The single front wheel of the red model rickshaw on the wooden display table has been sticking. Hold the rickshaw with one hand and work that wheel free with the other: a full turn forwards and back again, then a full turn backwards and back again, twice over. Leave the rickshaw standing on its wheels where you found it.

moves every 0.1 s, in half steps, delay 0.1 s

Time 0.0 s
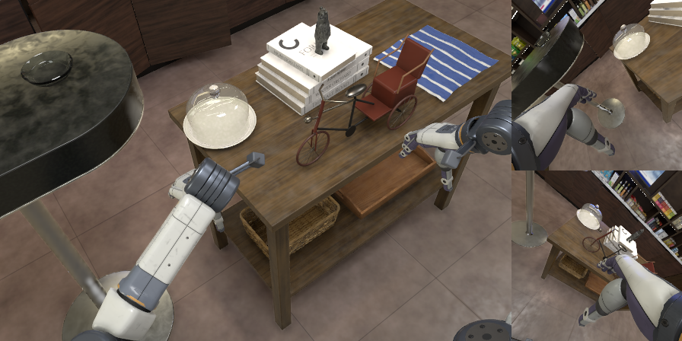C550 R575695406500600500442500582096t515488623i521606624m504606625r487607622l472604602e650660332 L459700390500600500558500418096t515512623i521394624m504394625r487393622l472396602e429679304

hold
Lm500502500
Li498500500m500519499r500511501l500502501
Li496500500m500544485r500542494l502524507
Li495500500m502556462r502564467l506554496
Lm502543456r503553448l507562468
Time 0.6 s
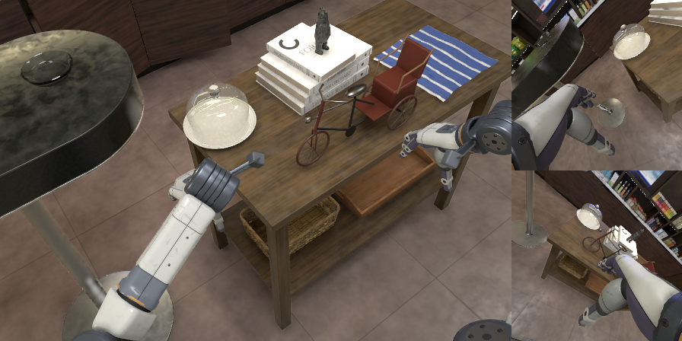C550 R575695406500600500442500582096t515488623i521606624m504606625r487607622l472604602e650660332 L459700390500600500558500418087t515512623i518395624m504426618r487420621l473409608e429679304

Li498500500m502519467r502525453l504539454
Ll501512464
Lm500501493r500500492l501500485
Lm500500496r500500497l501500497
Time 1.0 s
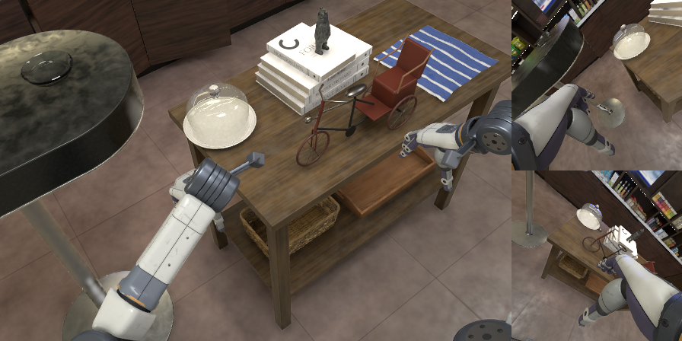C550 R575695406500600500442500582096t515488623i521606624m504606625r487607622l472604602e650660332 L459700390500600500558500418072t515512623i516395624m506456578r490460569l478461564e429679304

R500506500 L500506500l501500498
R500520500e500518500 L500520500e500518500
R500536500e500536500 L500538500l500500498e500536500
R500550500e500548500 L500552500l500500498e500550500
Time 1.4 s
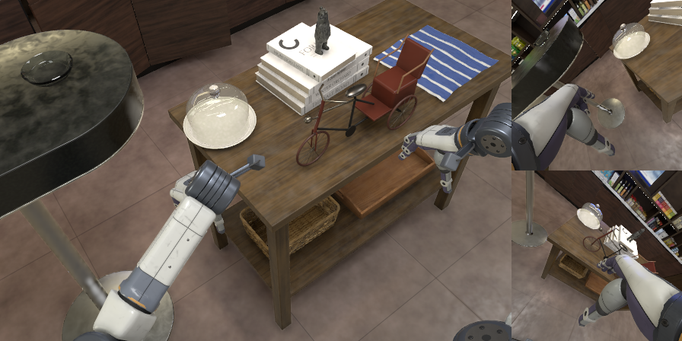C550 R575698406500600500442500582096t515488623i521606624m504606625r487607622l472604602e650661332 L459702390500600500558500418072t515512623i516395624m506456575r490460566l479461562e429680304

R499554502e501544498 L499552502e500550500
R500550500e501544498 L500548500e500548500
R500540500e500546500 L500540500e500542500
R500524500e499542502 L501524498e502530501
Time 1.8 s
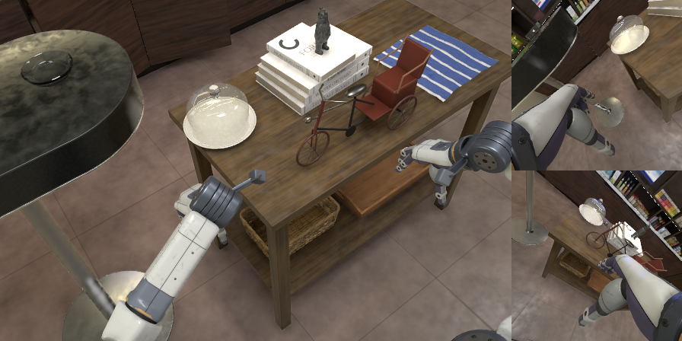C550 R575708406500600500442500582096t515488623i521606624m504606625r487607622l472604602e650670331 L459713390500600500558500418072t515512623i516395624m506456575r490460566l478461560e429690304

hold
L500500500
hold
hold
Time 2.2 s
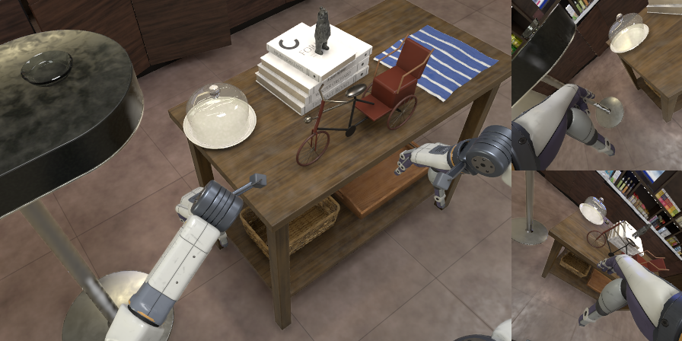C550 R575710406500600500442500582096t515488623i521606624m504606625r487607622l472604602e650676332 L459715390500600500558500418072t515512623i516395624m506456575r490460566l478461560e429694304

hold
R477500494t500504501i500496501m500495500r500495500l500497502 L490502491503500497500t500496501i499504501
R452496487t500512501i500488501m500488500r500488500l500491505 L477502479506500493500t500488501i499511501
R418494480502500501500t500511501i500487501m500488500r500488500 L460504464509500488500t500489501i500511501
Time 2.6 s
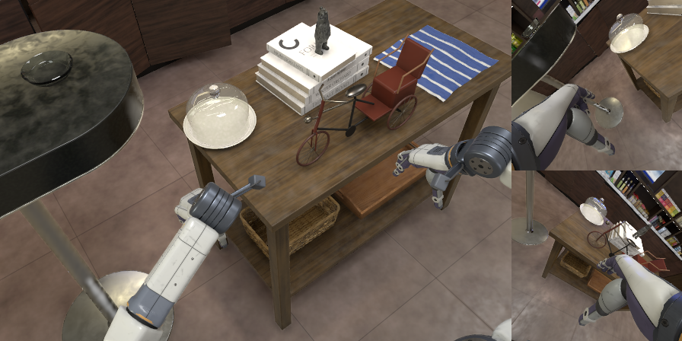C550 R573710405500600500442500582096t515490624i521603625m504604625r488604622l472603603e649676333 L458715389501600501558500418069t515510624i515397625m506456575r490460566l478461560e428695303

R397492477t500512500i500489500m500488500r500488500l501491504 L448506455511500482500t500487500i500513500
R387494474t500506501i500499500m500499500r500495500 L441506449514500479500t500488500i500513500
R391494475499500502500t500503500i500498500m500497500r500497500l500499501e408628637 L437506448514500479500t500487500i500513500
R391494475501500502500t500513500i500493500m500496500r500499500l500498501e387608623 L438508446514500479500t500486500i500513500
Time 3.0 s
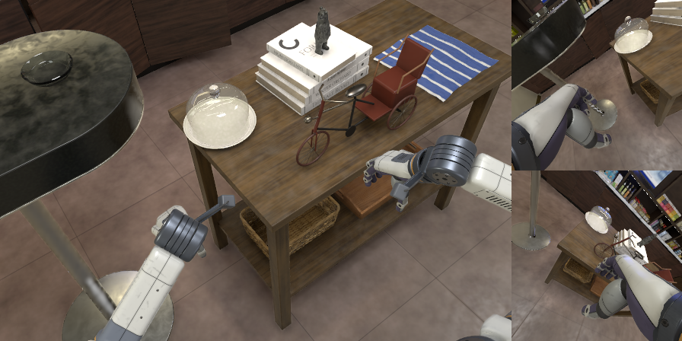C550 R552709400499600501442499582074t515503625i521592626m504593625r488591622l473593608e642689351 L448716380513599510558501418044t515494624i515414625m506456575r490460566l478461560e417701292

R387488474t500501500i500498500m500497500e369574610 L436506444514500479500t500488500i500512500
R384490469t500510500i500495500m500496500r500499500e361550595 L435508439514500479500t500490500i500512500
R384490471502500501500t500495500i500502500m500500499e368518575 L435506441514500479500t500491500i500512500
R384492471m500500499e385494558 L436508444514500477500t500491500i500505500
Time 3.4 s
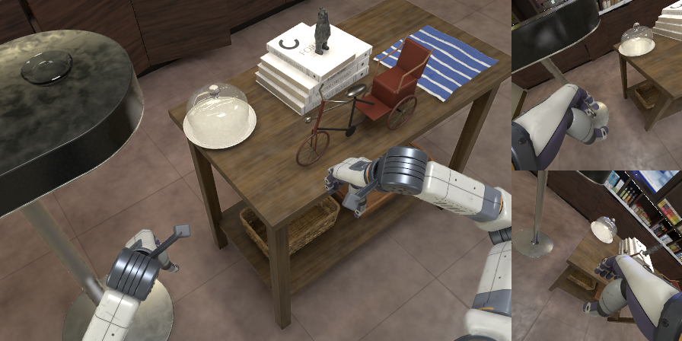C550 R530707395498600502443498582063t515510625i521587626m504589625r488590622l472591609e617706373 L435717369527594520558500418022t515480624i515429625m506456575r490460566l478461560e406709275

R387492472m500501500e399470545 L436506444516500477500t500492500i500505500
R387492472502498501500e401456536 L437508442516500479500t500493498i501510498m500500499r500500499l501500499
R385490472e401460530 L437508442516500479500t500498500i500502500
R385490472501500502500e401456521 L436508444514500479500t500491498i501509498m500500499
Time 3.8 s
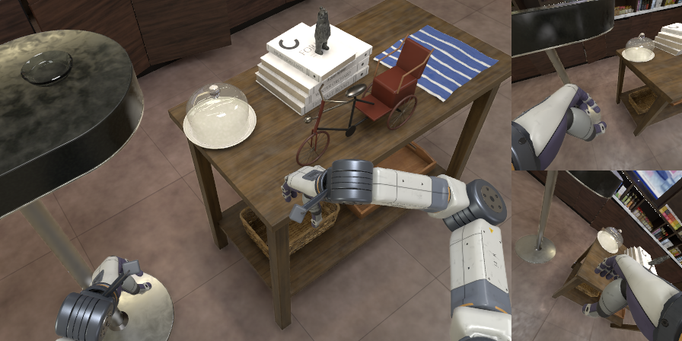C550 R507705390498600503442496582069t515505625i521589626m504589625r488590622l472591609e594701383 L423718358541587529558501418008t515470624i516438625m506456574r490460566l479461560e400716254

R387492472501500502500e397462514 L436508446514500477500t500501501i499496501m500500501
R391492475e395476507 L440508447514500479500m500500501r500500501
R391492473e390486500 L445508450513500481500
R411494478501500502500e414488496 L458506462510500486500
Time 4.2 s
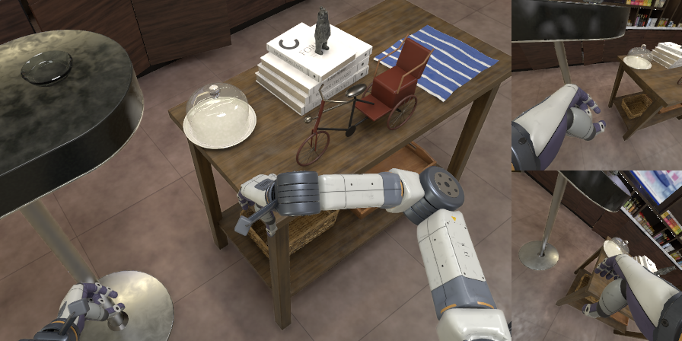C550 R484703384497600504442495581069t515505625i521589626m504589625r488590622l472591609e573694387 L411719347553576538558500419008t515470624i515437625m506456575r490460566l479461559e399719235

R434496484e438488492 L471504476507500489500
R467498493 L487502488
hold
R499496502
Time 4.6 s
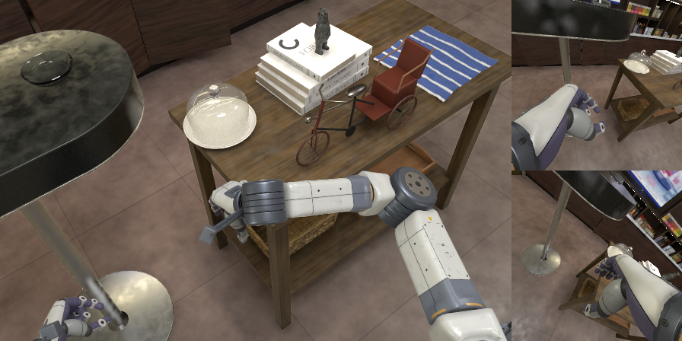C550 R472703381497600505442495581069t515505625i521589626m504589625r488590622l472591609e559692385 L406720343558571541558500419010t515471624i515436625m506456575r490460566l479461559e400720227

L502500501500500500500
hold
B500499500
B500493500
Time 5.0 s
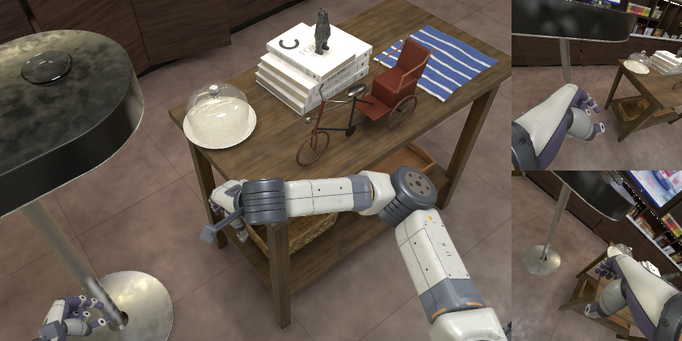C550 R472702381497600505442494581069t515505625i521589626m504589625r488590622l472591609e559691385 L406720343557571541558500419010t515471624i515436625m506456575r490460566l479461559e400720227

B500485500
B500476500
L505498503 B500467500
B500459500
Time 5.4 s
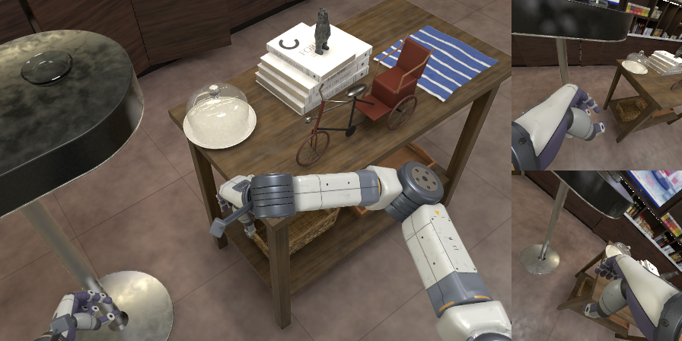C550 R477702385497600505442494581069t515505625i521589626m504589625r488590622l472591609e563691388 L411720346558571541558500419010t515471624i515436625m506456575r490460566l479461559e404720230

B500452500
B501447500
B501441501
B500435501
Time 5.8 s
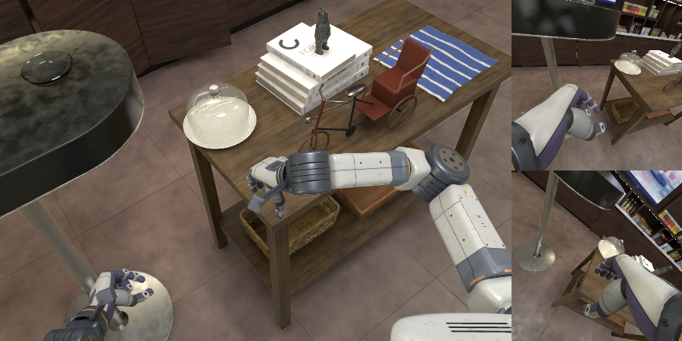C550 R494702397497600505442494581069t515505625i521589626m504589625r488590622l472591609e578691399 L428720358558571541558500419010t515471624i515436625m506456575r490460566l479461559e419720241

B500430500
B500428500
B500426500
B500426500
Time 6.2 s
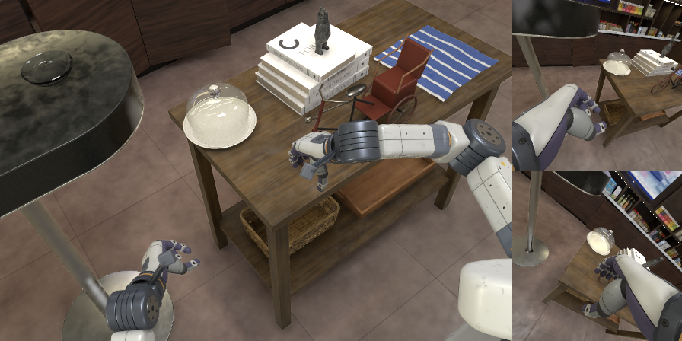C550 R518702414496600505442494581069t515505625i521589626m504589625r488590622l472591609e601691416 L452720375557571541558500419010t515471624i515436625m506456575r490460566l479461559e442720257

B500426500
B500426501
B501429501
B501431500
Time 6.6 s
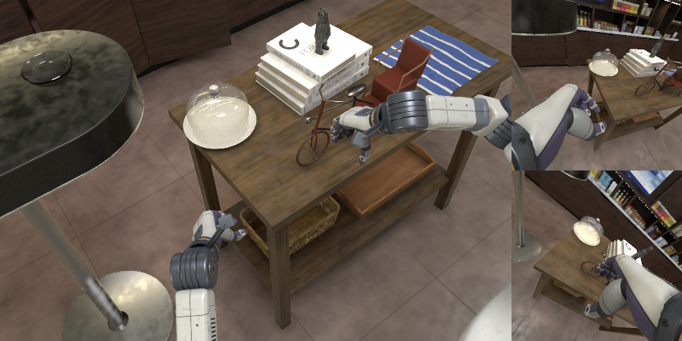C550 R542702431496600505442494581069t515505625i521589626m504589625r488590622l472591609e626691433 L476720392557571541558500419010t515471624i515436625m506456575r490460566l479461559e467720274

B500436500
B499441500
B500447500
B500453500
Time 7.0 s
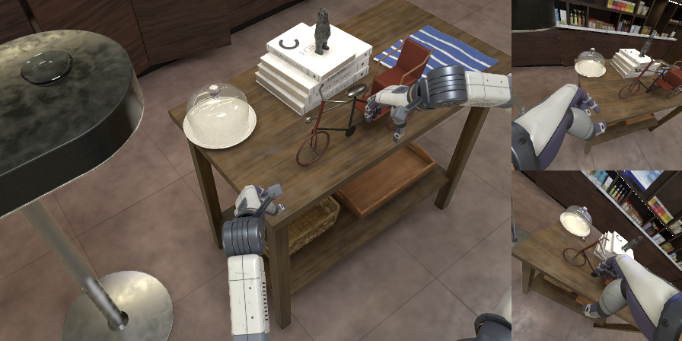C550 R564702447496600504442494581069t515505625i521589626m504589625r488590622l472591609e648691449 L498720407557571541558500419010t515471624i515436625m506456575r490460566l479461559e489720290

B500460500
B500469500
B500477500
B500486501
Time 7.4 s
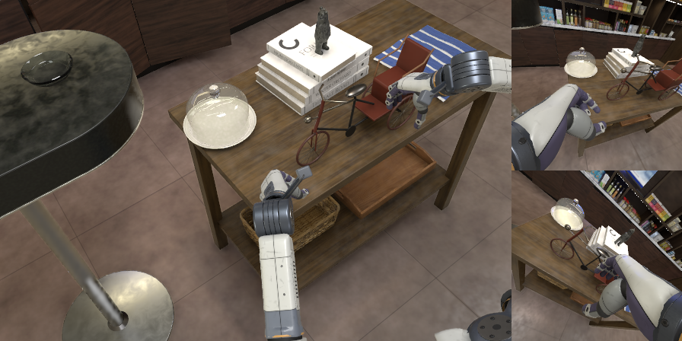C550 R576702456496600504442494581069t515505625i521589626m504589625r488590622l472591609e662691459 L510720417557571541558500419010t515471624i515436625m506456575r490460566l479461559e503720300

hold
hold
hold
hold
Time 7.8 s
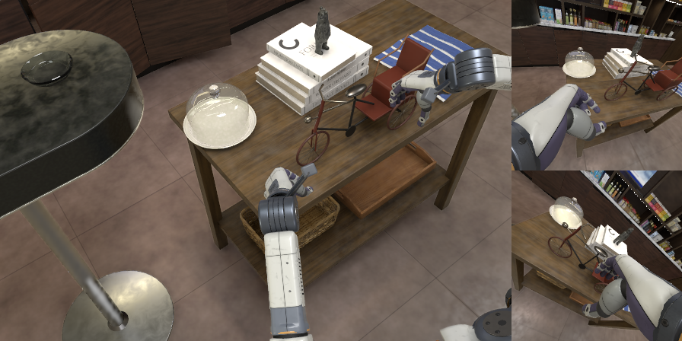C550 R578702457496600505442494581069t515505625i521589626m504589625r488590622l472591609e664691461 L512720418557571541558500419010t515471624i515436625m506456575r490460566l479461559e506720302

hold
hold
R489502520 L494498515501500498500
R472506542 L485498531503500497500
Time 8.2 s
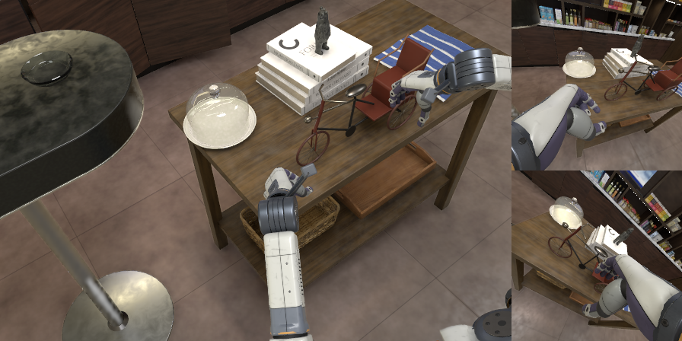C550 R578702457496600505442494581069t515505625i521589626m504589625r488590622l472591609e664691461 L512720418557571541558500419010t515471624i515436625m506456575r490460566l479461559e506720302

R454512571 L477496556506500493500
R445514589 L470496575507500489500
R441514598 L465492584507500489500
R441514598 L465494584507500489500
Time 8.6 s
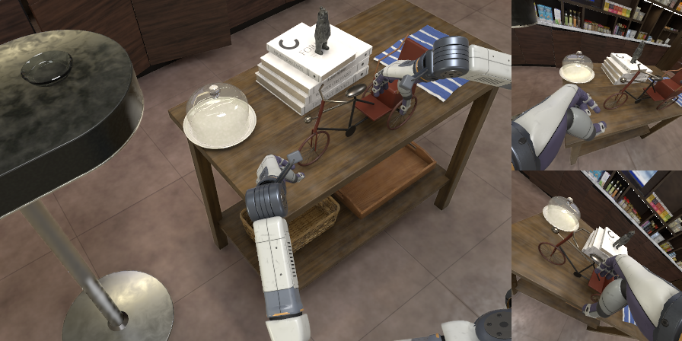C550 R568704472497600504442495581069t515505625i521589626m504589625r488590622l472591609e660692460 L507718430561566544558500419010t515471624i515436625m506456575r490460566l479461559e506722312

R441512596e456492486 L468492581509500490500
R442512594e451486483 L469494577509500490500
R453510576 L476496560506500493500
R467506553 L483496539503498497500
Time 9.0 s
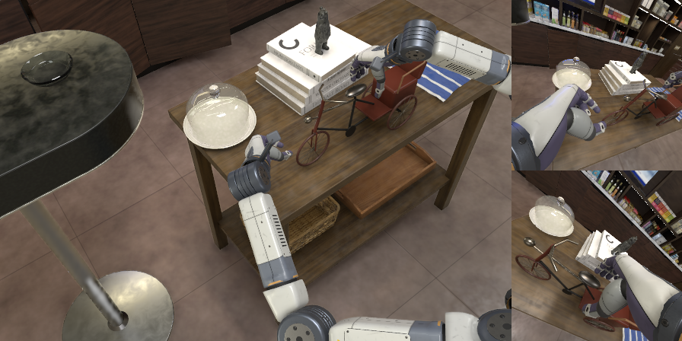C550 R557707491497600504442495581069t515505625i521589626m504589625r488590622l472591609e651691457 L501717446566559546557500418010t515471624i515436625m506456575r490460566l479461559e508723330

R483502526 L493498519502498499500
R493498511 L498498508
hold
hold
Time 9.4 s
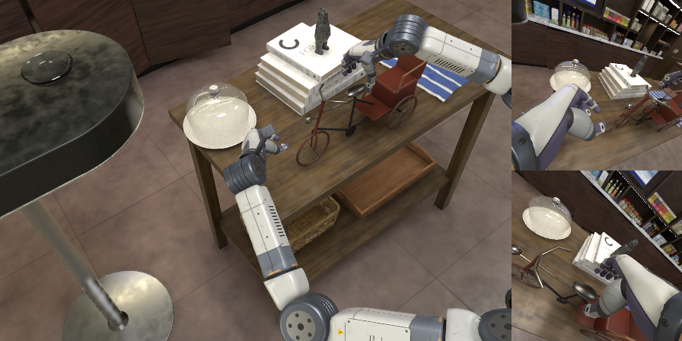C550 R553707496497600504442495581069t515505625i521589626m504589625r488590622l472591609e645689455 L499716450567558547558500418010t515471624i515436625m506456575r490460566l479461559e510722336

hold
R499514502502502501500t500503500i500496500m500495500r500495500l500495501
R498528501
R498540499i500496500m500495500r500495500l500495500
R498544499t500503500i500496500m500495500r500495500l500496500
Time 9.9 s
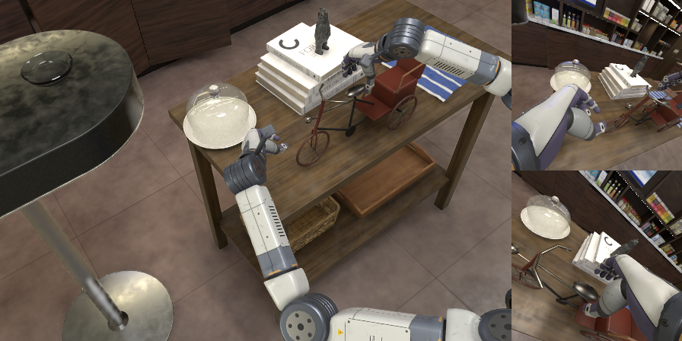C550 R553710496496600505443493582064t515507625i521586626m504586625r488586622l473587610e646691455 L499716450567558548558500419010t515471624i515436625m506456575r490460566l479461559e510722336

R500548500i500496500m500495500r500495500l500496500
R500548500t500503500i500496500m500495500r500495500l500495500
R500540500t500503500i500495500m500495500r500495500
R500530500t500503500i500495500m500495500r500495500l500496500
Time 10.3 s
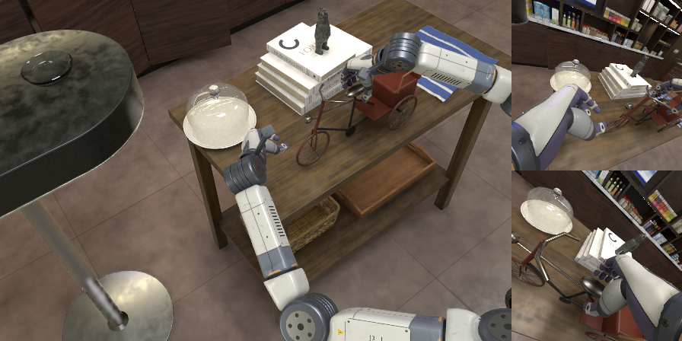C550 R553719496496600505442493582056t515510625i521581626m504580625r488581622l473582609e647697456 L499716450567558548558500419010t515471624i515436625m506456575r490460566l479461559e510722336

R500516500t500503500i500495500m500495500r500495500l500496500
R500506500t500504500i500494500m500495500r500495500l500496500
Rt500505500i500494500m500495500r500495500l500496500
Rt500505500i500494500m500495500r500495500l500496500
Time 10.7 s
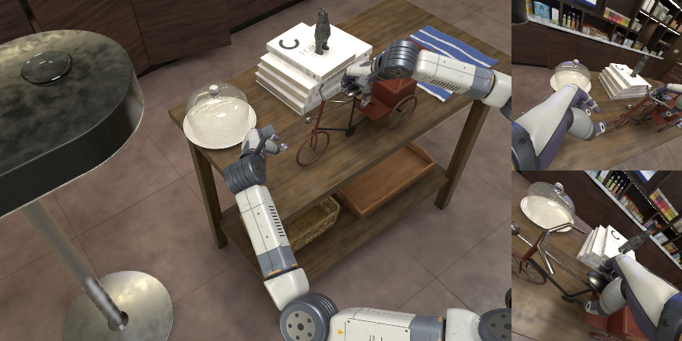C550 R553723496496600505443493582047t515513625i521575626m504574625r488575622l473577609e648699456 L499717450567558548558500419010t515471624i515436625m506456575r490460566l479461559e510722336

Rt500505500i500494500m500495500r500495500l500496500
Rt500505500i500494500m500495500r500495500l500495500
Rt500506500i500494500m500495500r500495500l500495500
R500500500t500506500i500494500m500495500r500495500l500495500
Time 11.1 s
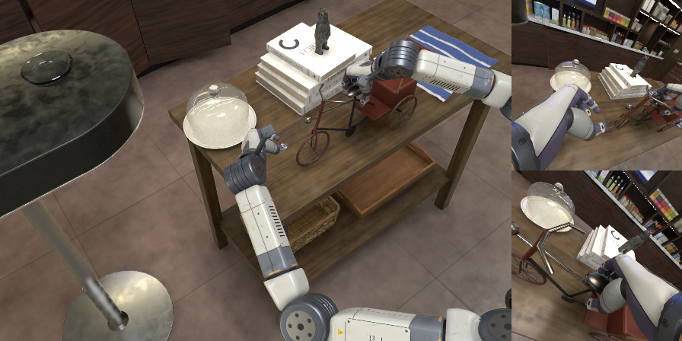C550 R553723496496600505443494582034t515519625i521568626m504568625r488569622l472572609e648699456 L499717450567558548558500419010t515471624i515436625m506456575r490460566l479461559e510722336

Rt500506500i500494500m500495500r500495500l500495500
Rt500506500i500494500m500495500r500495500l500495500
Rt500507500i500494500m500495500r500495500l500494500
Rt500507500i500494500m500495500r500495500l500494500
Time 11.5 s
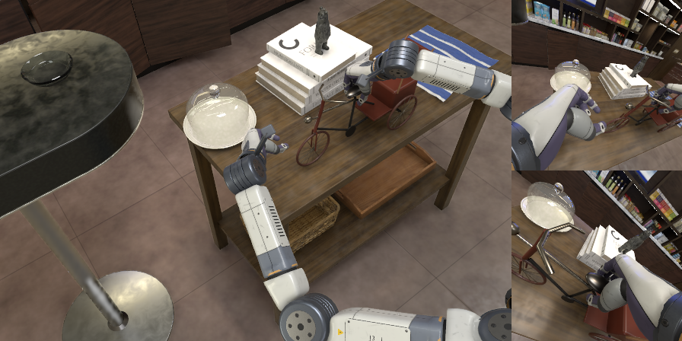C550 R553723496496600505443493582020t515526625i521561626m504562625r488563622l472565609e648699456 L499716450567558548558500419010t515471624i515436625m506456575r490460566l479461559e510722336

Rt500507500i500493500m500495500r500495500l500494500
Rt500502499i500493499m500495500r500495500l500494500
Ri500498499m500495500r500495500l500494500
Rt500501499m500495500r500494500l500495500
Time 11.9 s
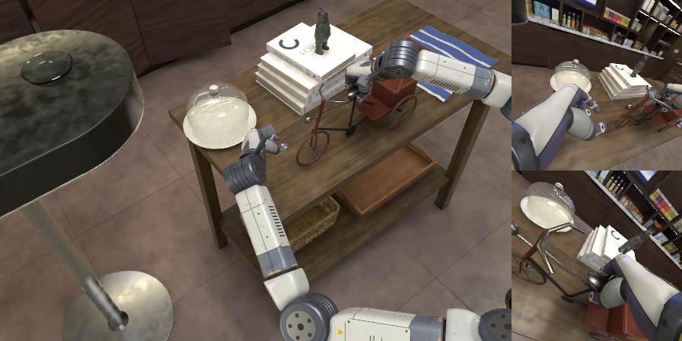C550 R553723496496600505443493582011t515531625i521556627m504556625r488556622l472558609e648699456 L499716450567558548558500419010t515471624i515436625m506456575r490460566l479461559e510722336

Rt501510498i500495498m500500499r500493500l500494500
Rt501520494i499489497m500498498
Rt503528489i499484494m500496496
Rt503528488i498483493
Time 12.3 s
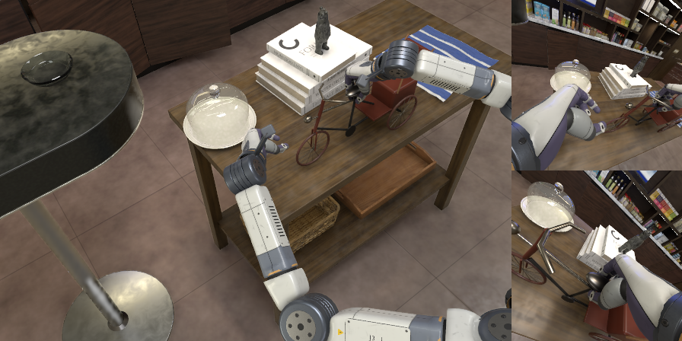C550 R553724496496600505443494582005t515533624i521554626m504553624r488549622l472551610e648699456 L499716450567558548558500419010t515471624i515436625m506456575r490460566l479461559e510722336

Rt503527489i498482492
R498496499i498484493m500499500
R498498499
Rm500498499
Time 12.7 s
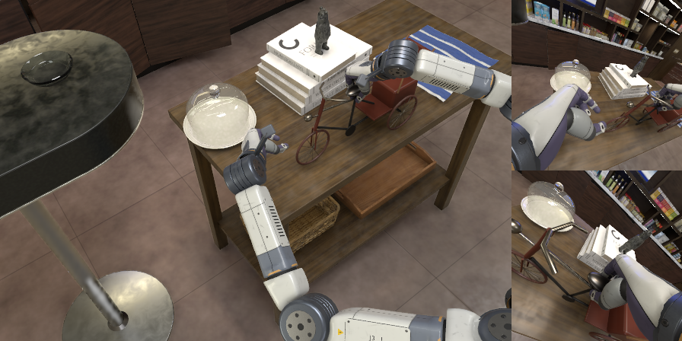C550 R553723496497600505442494582001t513535623i517552625m504550622r488548622l472550610e647699456 L499717450567558548558500419010t515471624i515436625m506456575r490460566l479461559e510722336

hold
hold
R503492503498500506500 L502496507501500496500
R509486506495498509500 L508490517503500495500
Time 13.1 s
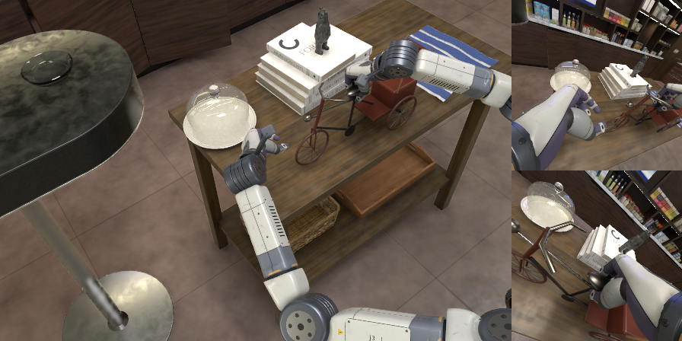C550 R553723496497600505443494582001t515535623i521552625m504550622r488548622l472550610e647699456 L499716450567558548558500419010t515471624i515436625m506456575r490460566l479461559e510722336

R515480512493498512500 L515484529504500493500
R521476516492498516500 L523480539506500491500
R523472516489500520500i499485494m501497498 L522478541507500489500
R523474516489500520500 L521480539507500489500
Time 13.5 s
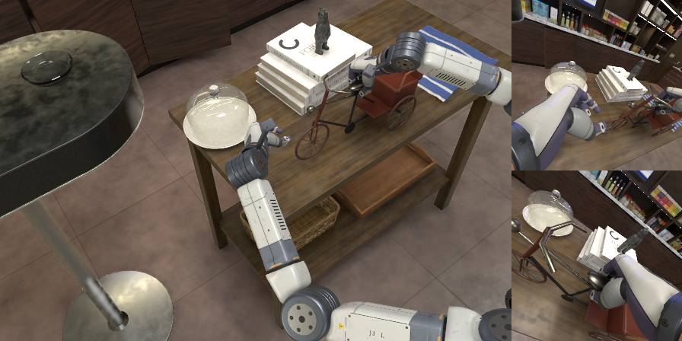C550 R555720498489599500443494582001t515535623i521552625m504549622r488548622l472550610e651699458 L502714455569553549558500418010t515471624i515436625m506456575r490460566l479461559e511721341

R519480513490500516500e531502508 L513484528
R516486510493500512500e527500507 L509490519503500495500
R509490506 L505496512
R503496503499498504500 L503500505
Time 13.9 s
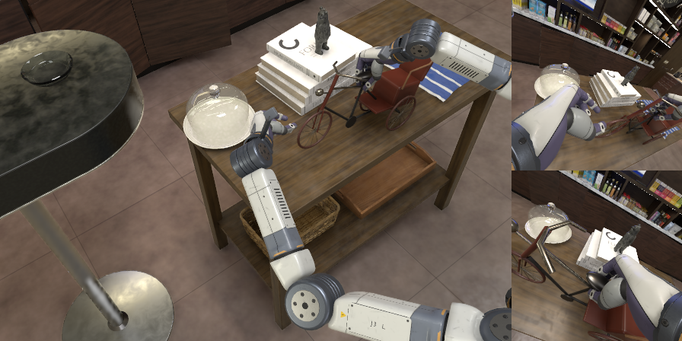C550 R559715500478597492444494583001t516535624i524552625m505549622r488548622l472550610e657700459 L505710461572547551558500418010t515471624i515436625m506456575r490460566l479461559e513720346

hold
hold
hold
hold
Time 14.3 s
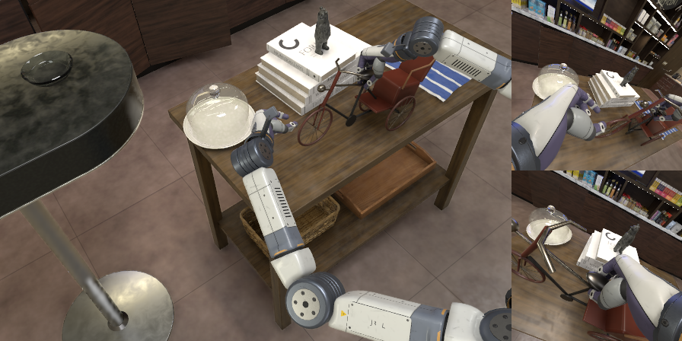C550 R559715500476597490444495583001t517535624i524552625m505549622r488548622l472550610e658700460 L505710462572547551558499418010t515471624i515436625m506456575r490460566l479461559e514720347

hold
hold
L498500499
hold
hold
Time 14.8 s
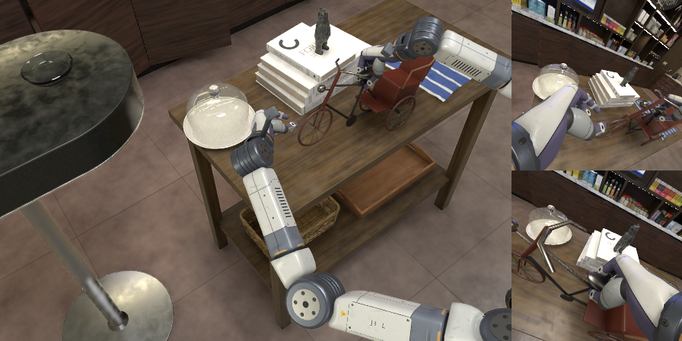C550 R559715501477597490444495583001t517535624i524552625m505549622r488548622l472550610e658700460 L505710462572547551558499418010t515471624i515436625m506456575r490460566l479461559e514721347

Rm500496498
hold
L503502503t500499500i500501500
L519504513
L541510525502498499500
L562516539
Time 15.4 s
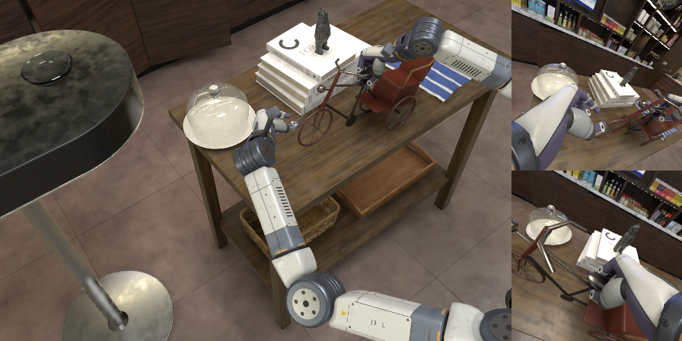C550 R559715500477597491444495583001t516535624i524552625m504549622r488548622l472550610e658700460 L508710463572547551558500418009t515470624i515437625m506456575r490460566l479461559e514721347

L569522545501498498500i500499500e515514521
L561524541e515510521
L546524531e514512516
L524516517e510508511
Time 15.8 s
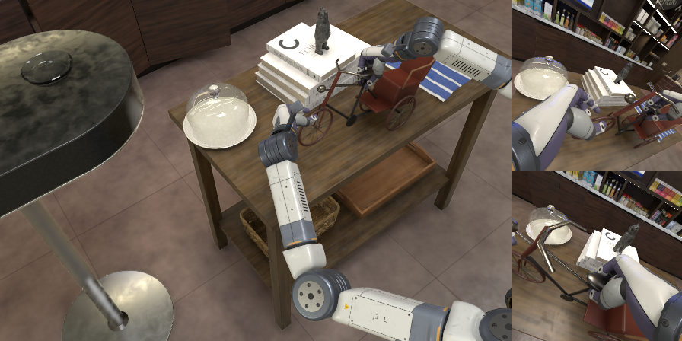C550 R559715501477597490444495583001t516535624i524552625m504549622r488548622l472550610e658700460 L520714471572546552559500419009t515470624i515436625m506456575r490460566l479461559e517724351

Le503504505
hold
hold
Rt502526490i495484493m500495497
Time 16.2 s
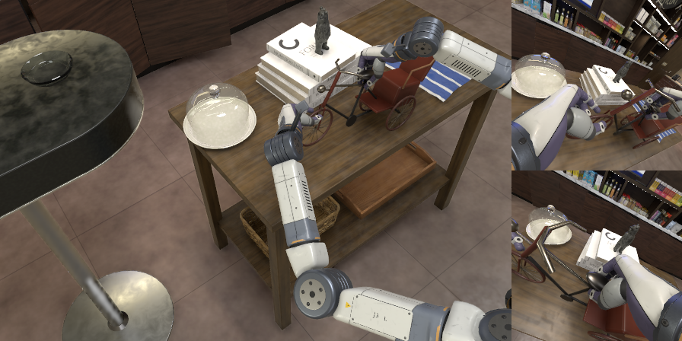C550 R559715501477597491444495583001t517535624i524552625m504549622r488548622l472550610e658700460 L522716473572545552559500419009t515470624i515436625m506456575r490460566l479461559e518725352

hold
Lt500495500i500505500
Rt502527489i492484493m500503503 L499500502
L501502504i500505500
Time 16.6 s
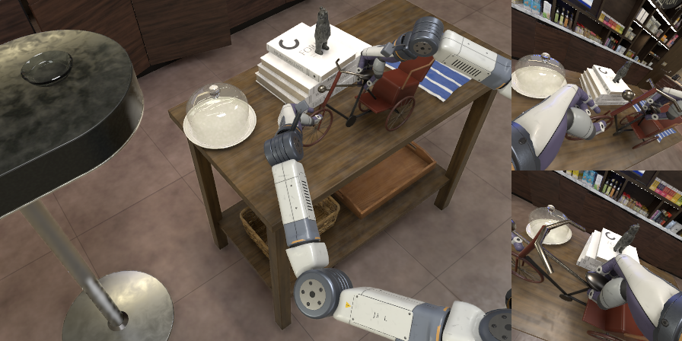C550 R559715500477597490444495583000t518534624i527551625m504544619r488548622l472550610e658700459 L522716473572545552559500419006t515468624i515438626m506456575r490460566l479461559e518725352

L503500505t500495500i501505500
Ri498484493m500502501 Li501505500
L501500498t500496500i501505500
L488504491503502497500t500495500i500500499
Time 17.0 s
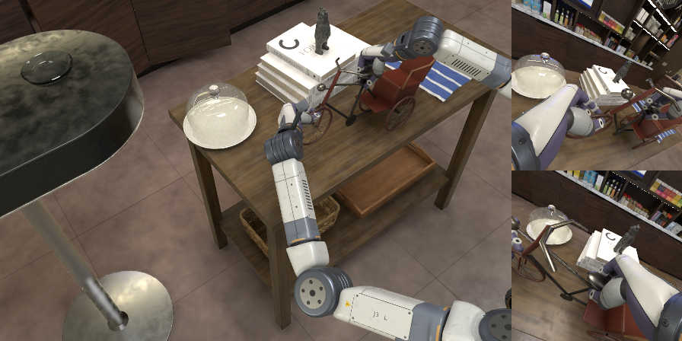C550 R559715501477597491444495582000t517535624i524552625m505546620r488548622l472550610e658700459 L523716473572546552559500419000t515463625i516443626m506456575r490460566l479461559e518725353

Rt501526490i494484493m500501500 L469510477507500489500t500496499i500504499m500500499r500499499
Rt501527489i492484493m500501501 L449532466513500483500t500492497i501508497m500500497r500500497l500500498
Rt501526490m500499500 L442560460517500476500
Rt502525490i500485494m500500501 L455590467520500472500t500493498i501510497m500500497r500500497l500500497
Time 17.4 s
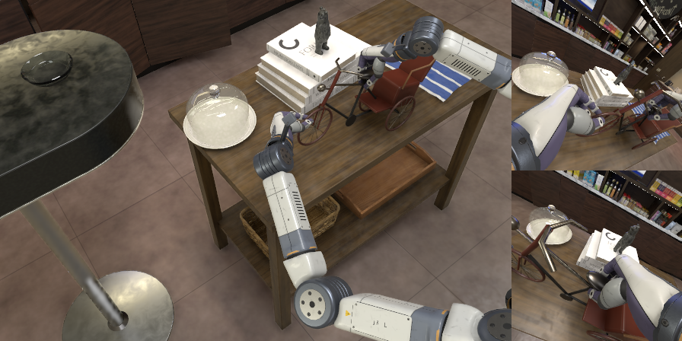C550 R559715500477597491444495582000t517535624i521553625m504548621r488548622l472550610e658700459 L516719468576536554559500419000t515462624i516444626m506456573r490460565l479461558e518729349

Ri497484493 L479608486522500471500m500500497r500500497
L512606509522500471500t501492498m500500497r500500497l501499498
L541596532520500470500m500500497r500500497l501499498
L557568542519500474500
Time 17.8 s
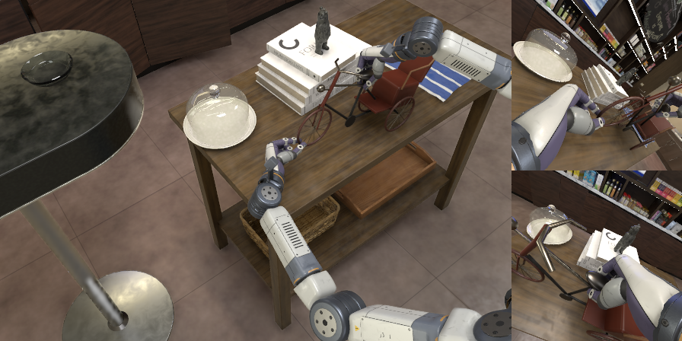C550 R559715500477597490444495583000t519535624i525552625m504547621r488548622l472550610e658700459 L514738467581511558558500419000t515462625i516445626m506456569r490460561l479460556e526744347

Rt500526490i494484493m500499500 L559538543516500479500i501507498m500500497r500499498l500500498
L542512530510498486500
L521504516
L505502503501500498500i501508497m500500498r500499498l500499499
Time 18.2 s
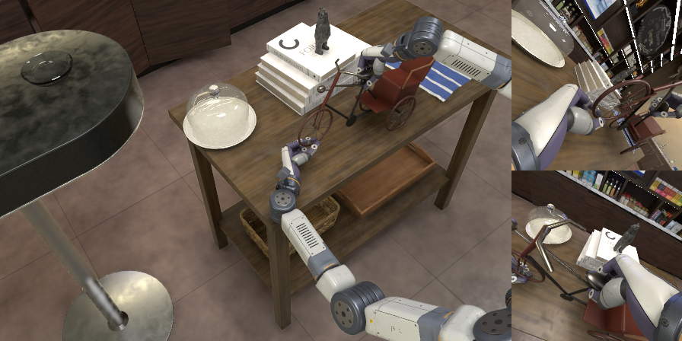C550 R560715501477597490444495583000t518535624i525552625m504546621r488548622l472550610e658700459 L524745474581495559559500419000t516462625i516445626m506456566r490459559l479460553e539751355

hold
hold
hold
L501500502t500494498i501506498r500499500
Lt500498499i500502499
